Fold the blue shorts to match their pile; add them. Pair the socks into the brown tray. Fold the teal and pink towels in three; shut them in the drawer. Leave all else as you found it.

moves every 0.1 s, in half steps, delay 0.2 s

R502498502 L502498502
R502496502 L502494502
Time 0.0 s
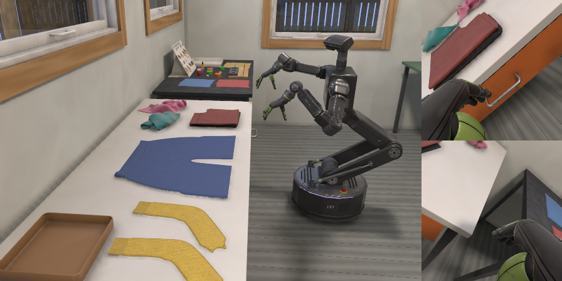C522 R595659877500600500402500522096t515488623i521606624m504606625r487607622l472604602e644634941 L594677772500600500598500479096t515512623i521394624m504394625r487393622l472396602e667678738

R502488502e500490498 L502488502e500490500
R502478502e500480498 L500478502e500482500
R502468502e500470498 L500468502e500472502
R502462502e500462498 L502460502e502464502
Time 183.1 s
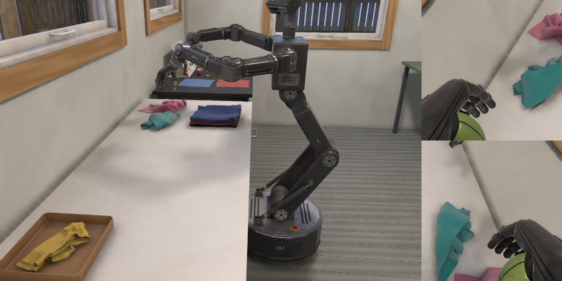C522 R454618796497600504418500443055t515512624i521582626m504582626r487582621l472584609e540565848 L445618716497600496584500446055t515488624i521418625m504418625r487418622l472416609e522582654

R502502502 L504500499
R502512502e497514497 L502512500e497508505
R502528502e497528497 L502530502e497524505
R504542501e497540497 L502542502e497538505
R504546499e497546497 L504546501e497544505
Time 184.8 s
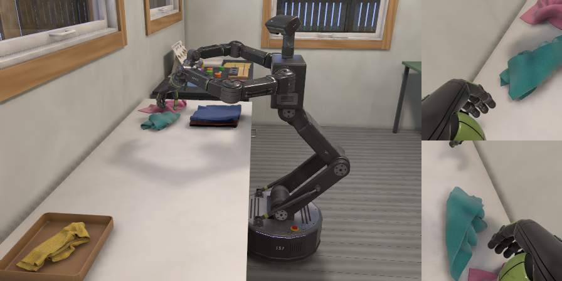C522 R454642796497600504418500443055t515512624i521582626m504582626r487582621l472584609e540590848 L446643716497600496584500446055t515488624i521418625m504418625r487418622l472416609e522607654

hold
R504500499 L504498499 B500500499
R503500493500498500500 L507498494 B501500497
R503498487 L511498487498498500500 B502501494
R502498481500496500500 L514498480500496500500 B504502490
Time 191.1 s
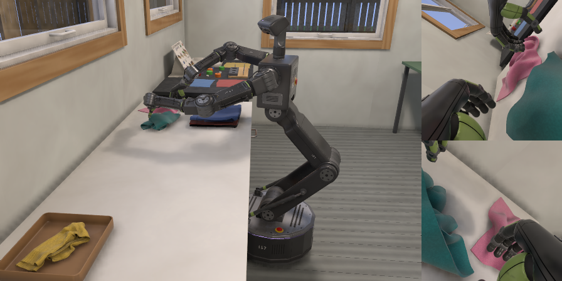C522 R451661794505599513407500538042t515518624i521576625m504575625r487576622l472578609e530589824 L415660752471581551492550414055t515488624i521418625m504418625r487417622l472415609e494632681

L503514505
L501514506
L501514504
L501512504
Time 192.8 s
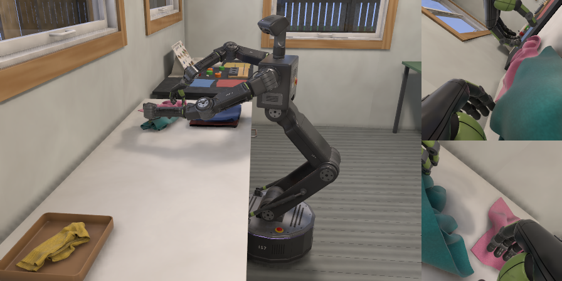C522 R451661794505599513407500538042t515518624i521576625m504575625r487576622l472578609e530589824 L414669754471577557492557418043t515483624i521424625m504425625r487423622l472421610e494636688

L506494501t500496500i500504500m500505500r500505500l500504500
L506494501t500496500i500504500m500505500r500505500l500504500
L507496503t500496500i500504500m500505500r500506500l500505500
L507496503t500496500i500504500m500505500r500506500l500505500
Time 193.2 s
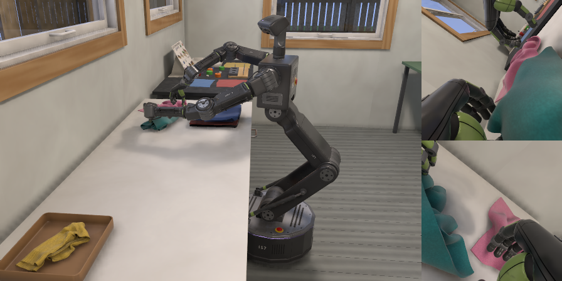C522 R451661794505599513407500538042t515518624i521576625m504575625r487576622l472578609e530589824 L415669754471577557492557418033t515478624i521430625m504431625r487430622l472426609e494636687

L507496503t500496500i500504500m500505500r500506500l500505500
L507496503t500496500i500504500m500505500r500506500l500506500
Lt500495500i500504500m500505500r500506500l501506500
Lt499495500i500504500m500505500r500506500l501506500
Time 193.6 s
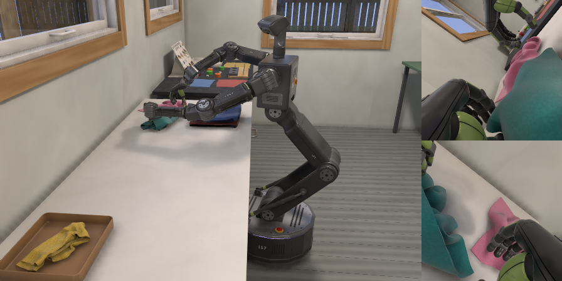C522 R451661794505599513407500538042t515518624i521576625m504575625r487576622l472578609e530589824 L415669754471577557492557418022t515474624i521435625m504438625r487437622l472432610e495637686

Lt499495500i500505500m500505500r500506500l500506500
Lt500495500i500505500m500505500r500506500l500506500
Lt500495500i500505500m500505500r500506500l500506500
Lt500495500i500505500m500505500r500506500l500506500
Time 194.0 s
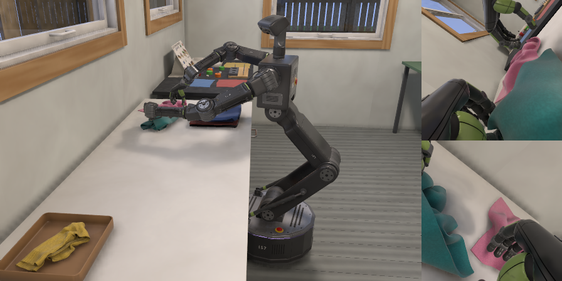C522 R451661794505599513407500538042t515518624i521576625m504575625r487576622l472578609e530589824 L416669755471577557492557418011t515468624i521440625m504444625r487445622l473440610e495637686

Lt500495500i500505500m500505500l500506500
Lt500494500i500506500m500505500l500505499
Lt500494500i500506499
Lt500492499i500508498
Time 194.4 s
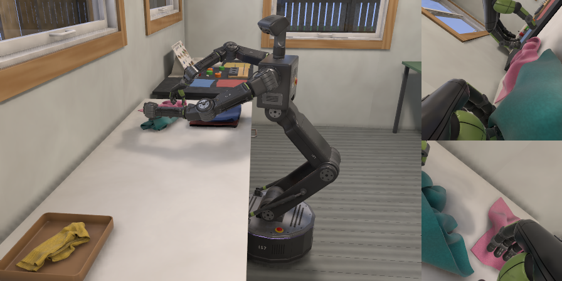C522 R451661794505599513407500538042t515518624i521576625m504575625r487576622l472578609e530589824 L416669755471577557492557418000t515463625i521445626m504450626r487452622l472448610e495637686

Lt501489496m500504498
Lt502475490i498515494m501508496
Lt504463481i497521490m502511493
Lt505461479i497523489m502511494
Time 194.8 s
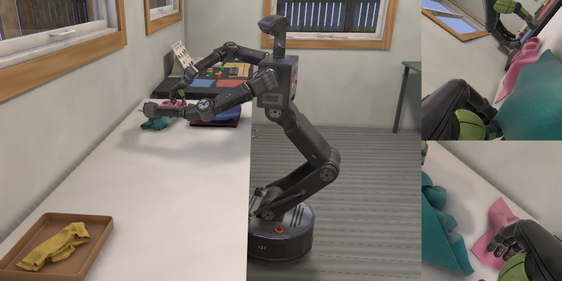C522 R451661794505599513407500538042t515518624i521576625m504575625r487576622l472578609e530589824 L416669755471577557492557418000t515462626i522447626m504451626r487453622l472451609e495637686

L504494501
R500508502 L506486499500498502500
R500520500 L505478497t506468482
R500524500e494530499 L507474496
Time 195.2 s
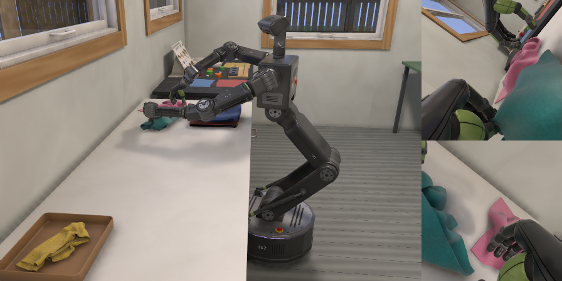C522 R451661794505599513407500538042t515518624i521576625m504575625r487576622l472578609e530589824 L416668755471577557492557418000t514454623i522449626m502453626r487453622l472451609e495637685

R498524500498502500500e494532499 L508472500
R498526502e496530499 L508474498
R500526500 L508472498
R500524500 L508472498502500500500e497486488
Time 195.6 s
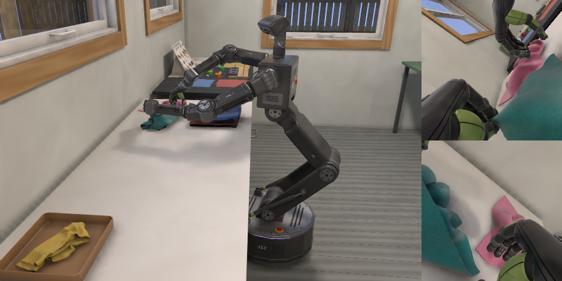C522 R450667794506599513408500538042t515518624i521576625m504575625r487576622l472578609e529593824 L416664754470577557492557418000t513454623i522449626m502453626r487453622l472451609e496637681

R500522500e497524497 L508472498
R500514502500500502500e495522497 L506482499
Re498512498
L504496501
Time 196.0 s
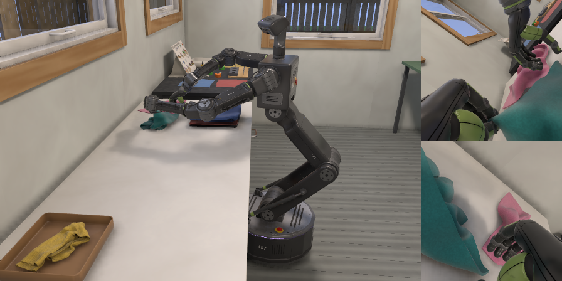C522 R449672794506599512408500539042t515518624i521576625m504575625r487576622l472578609e528598823 L417658753470576557492558419000t513454623i522449626m502453626r487453622l472451609e496634678

hold
hold
hold
hold
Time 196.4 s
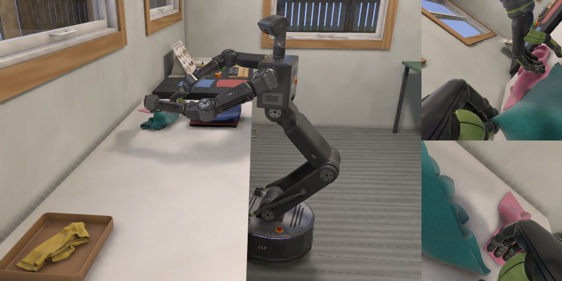C522 R449673794505599513408500539042t515518624i521576625m504575625r487576622l472578609e528599824 L418658753470576557493558419000t513454623i522449626m502453626r487453622l472451609e496634677

hold
R502496502
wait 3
R504500501
R504504501
R504508501
R504508501
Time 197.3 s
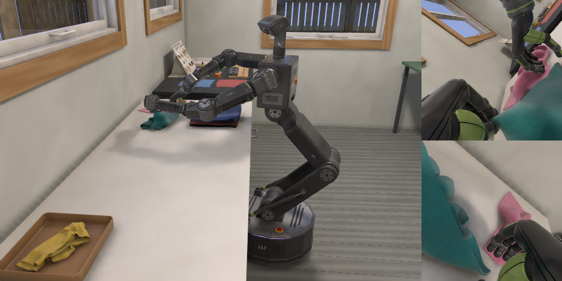C522 R449673794505599513408500539042t515518624i521576625m504575625r487576622l472578609e528599824 L418658753471576557493558419000t513454623i522449626m502453626r487453622l472451609e496634677

R506508501
R506510501500500498500e498518498
R504510501e501526504
R502508502e500522502
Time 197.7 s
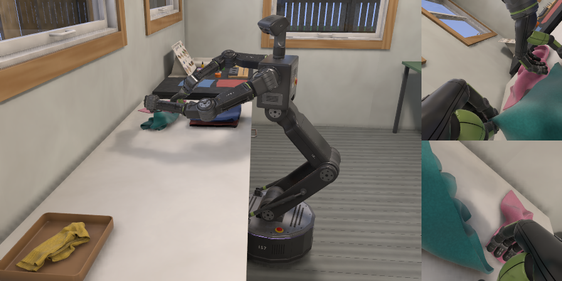C522 R450676794505599513408500539042t515518624i521576625m504575625r487576622l472578609e528600824 L418658753471576557493558419000t513454623i522449626m502453626r487453622l472451609e496634677

R502508502
R502508502
R502506502
R502506502
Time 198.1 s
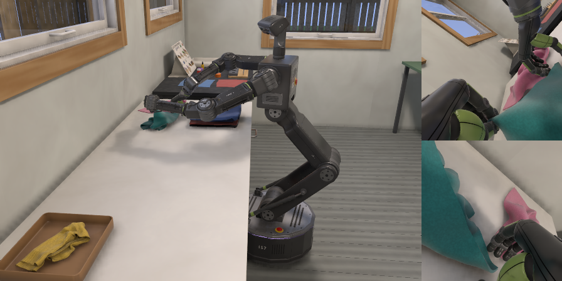C522 R450678794506599512408501539042t515518624i521576625m504575625r487576622l472578609e528604824 L418658753471576557493558419000t513454623i522449626m502453626r487453622l472451609e496634677

R502508502
R502510502i500500501
R502498502
hold
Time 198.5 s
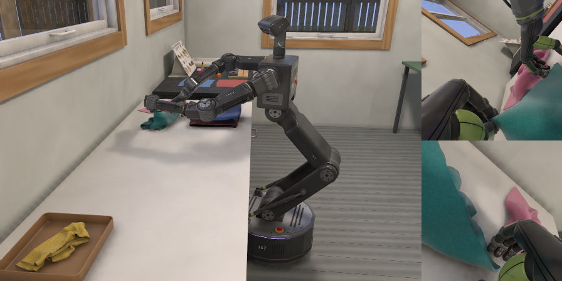C522 R450680794505599512408500539042t515518624i521575625m504575625r487576622l472578609e528605824 L418658753470576557492558419000t513454623i522449626m502453626r487453622l472451609e496634677

hold
R504500501
hold
hold
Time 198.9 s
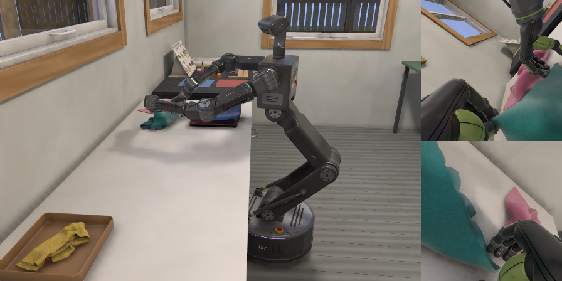C522 R450679794506599512408500539042t515518624i521574626m504575625r487576622l472578609e528606824 L418658753471576557492558419000t513454623i522449626m502453626r487453622l472451609e496634678

Ri501501500
hold
hold
R504502501i500501500
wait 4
R502502502
hold
hold
R504502501t500503500i500499500m500497500r500498500l500498500
Rt500505500i500495500m500495500r500495500l500495500
Rt500505500m500495500r500495500l500495500
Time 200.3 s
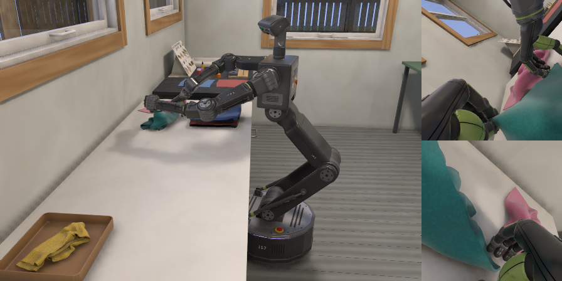C522 R450679794505599513408500539042t515518624i521575625m504575625r487576622l472578609e528606824 L418658753471576557492558419000t513454623i522449626m502453626r487453622l472451609e496634678

Rt500504500i500495500m500495500r500495500l500495500
Rt500504500i500495500m500495500r500495500l500495500
R504502501t500504500i500495500m500495500r500495500l500495500
Rt500504500i500495500m500495500r500495500l500495500
